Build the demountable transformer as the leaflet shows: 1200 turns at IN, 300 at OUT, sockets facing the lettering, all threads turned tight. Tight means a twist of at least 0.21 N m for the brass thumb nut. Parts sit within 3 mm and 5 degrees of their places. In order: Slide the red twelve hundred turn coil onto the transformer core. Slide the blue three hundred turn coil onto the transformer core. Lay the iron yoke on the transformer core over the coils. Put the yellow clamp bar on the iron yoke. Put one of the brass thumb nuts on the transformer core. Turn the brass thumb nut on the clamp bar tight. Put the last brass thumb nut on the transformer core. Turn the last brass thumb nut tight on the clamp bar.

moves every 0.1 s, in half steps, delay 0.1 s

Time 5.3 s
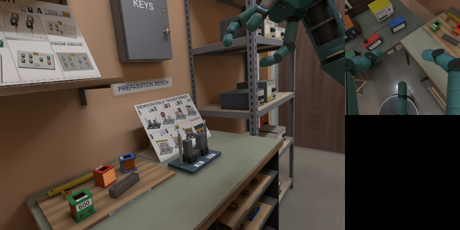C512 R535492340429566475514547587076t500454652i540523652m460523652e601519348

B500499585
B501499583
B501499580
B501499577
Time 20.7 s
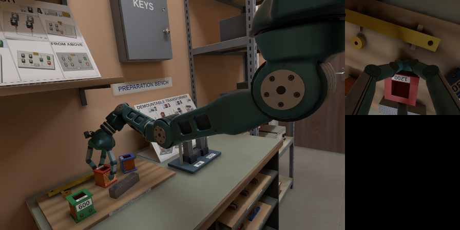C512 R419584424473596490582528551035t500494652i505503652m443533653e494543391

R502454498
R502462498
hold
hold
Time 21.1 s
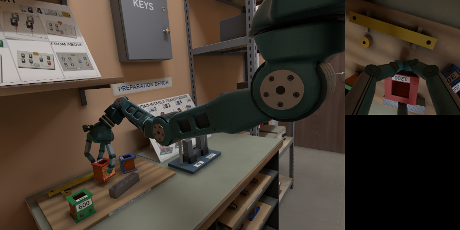C512 R419577424473596490581528551035t500494652i505503652m443533653e494541392

hold
R498476520511498511500
R495454540522496521500
R496440552527496525500
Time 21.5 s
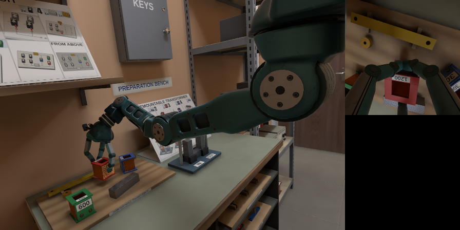C512 R419575425470595493580529552035t500494652i505503652m443533653e494541392

R501438555529496524500
R513440560532494518500
R524446563535494512500
R538456565535494508500
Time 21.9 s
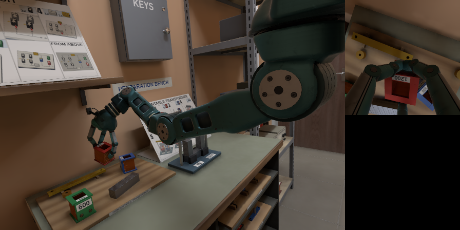C512 R419563437455589511573529561035t500494652i505503652m443533653e497541395

R549468562536492504500
R560470552536490502500
R568472537536490502500
R580484508532486504500
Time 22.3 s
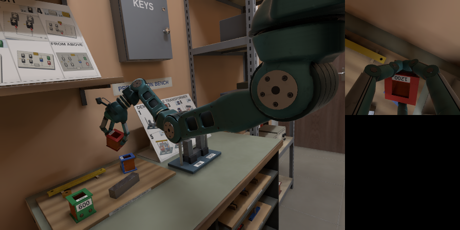C512 R428555451450581531568515572035t500494652i505503652m443533653e503543398

R587500480523482509500
R588514471508476513500
R578520475496474516500
R548516488493482509500
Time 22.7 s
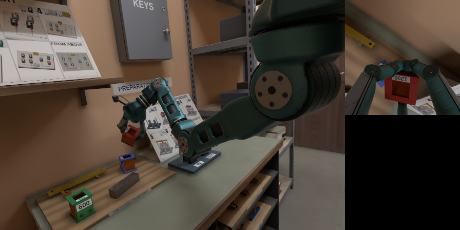C512 R445554449441571537558506581035t500494652i505503652m443533653e514557398

R517506494
R499498496498498500500
hold
hold
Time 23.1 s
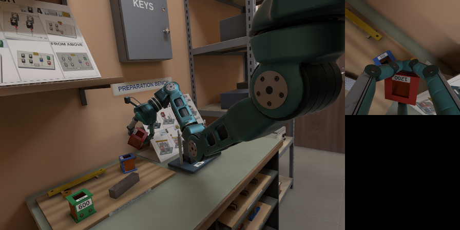C512 R451556447435569530551511585035t500494652i505503652m443533653e519560398

R502494500
R502486500e500488500
R500478498e500478500
R500468498e500470500
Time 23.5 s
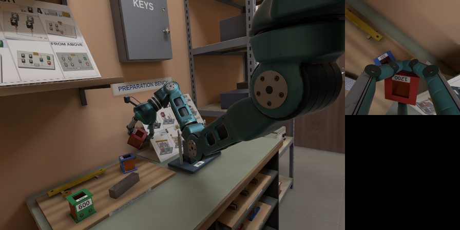C512 R451555447435569530551511585035t500494652i505503652m443533653e519559398

R500462498e500464500
R502454500e500456502
R502448500e500452504
R502448498e500454504
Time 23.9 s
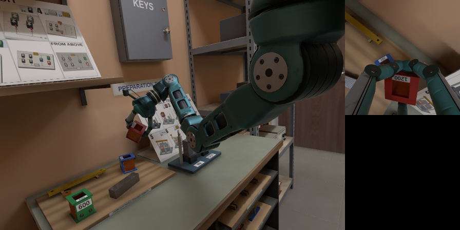C512 R451548447435569530551511585035t500494652i505503652m443533653e519551398

R500454498e500458502
R500458498e500460500
R500458498e500458500
R500456498e500456500
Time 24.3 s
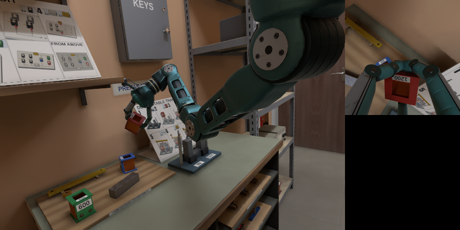C512 R451538447435569530551511585035t500494652i505503652m443533653e519542399

R502454500e500456500
R502452500e500456502
R502458500e500460500
R500458498e500460500
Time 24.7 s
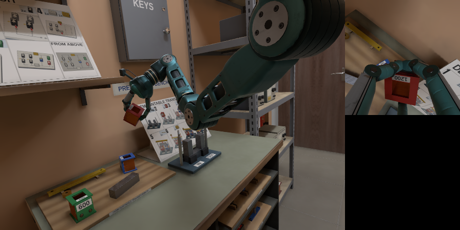C512 R451530447435569530551511585035t500494652i505503652m443533653e519533399

R500458498e500458500
R500456498e500458500
R502458498e500458500
R502456498e500456500
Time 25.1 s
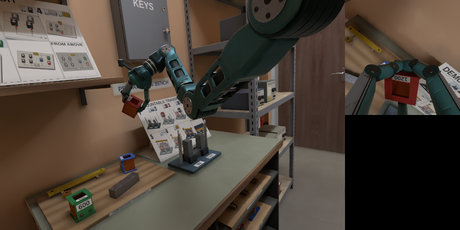C512 R451520447435569530551511585035t500494652i505503652m443533653e519525399

R502452500e500454502
R500454500e500456502
R500456498e500458500
R500456498e500456500
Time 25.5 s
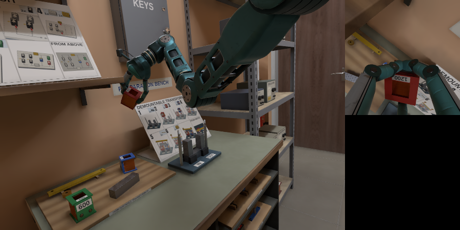C512 R451512447435569530551511585035t500494652i505503652m443533653e519516399

R502454498e500456500
R502454498e500456502
R502458498e500458500
R500456500e500456500
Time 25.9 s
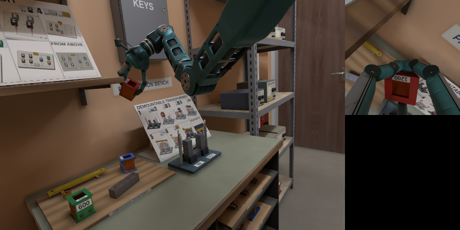C512 R451502447435570530551511585035t500494652i505503652m443533653e519507399

R500454500e500456500
R500454498e500456502
R502454498e500458500
R502456498e500458500
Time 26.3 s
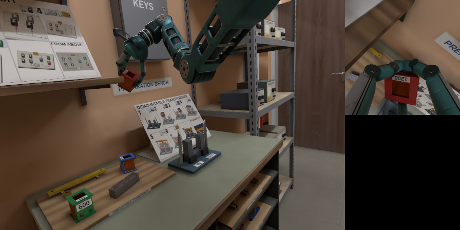C512 R451493447435569530551511585035t500494652i505503652m443533653e519498399

R502456500e500458500
R500460498e500460500
R500466498e500464498
R500474498e502470496
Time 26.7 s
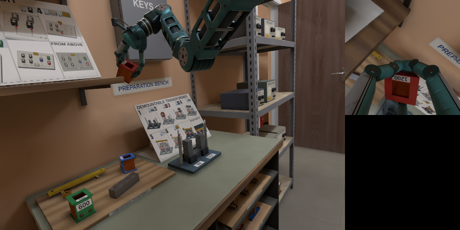C512 R451485447435569530551511585035t500494652i505503652m443533653e519489399

R502482500e502480498
hold
hold
hold
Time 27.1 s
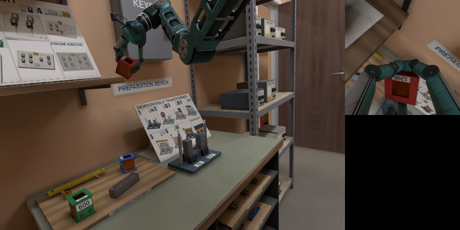C512 R451482447435569530551511585035t500494652i505503652m443533653e519485398

hold
hold
R504522517522494487500
R508552537546486473500
R510580548553482466500
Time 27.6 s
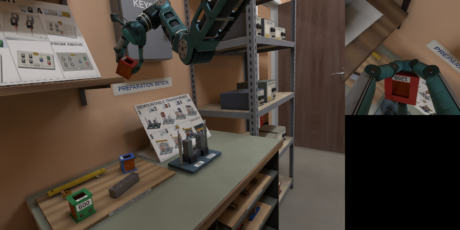C512 R451483449437570533550504586035t500494652i505503652m443533653e519485398

R515596546551478464500
R523604539549474462500
R528600532545470461500
R538596523541468461500
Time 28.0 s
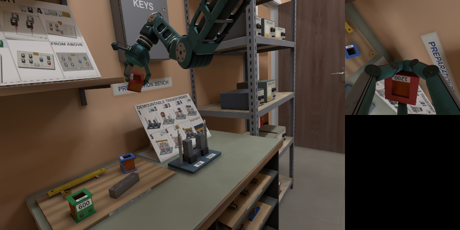C512 R455503459448569550531461587035t500494652i505503652m443533653e517488394

R544590516537466458500
R551582508534464456500
R556574503532462456500
R561568495528460455500
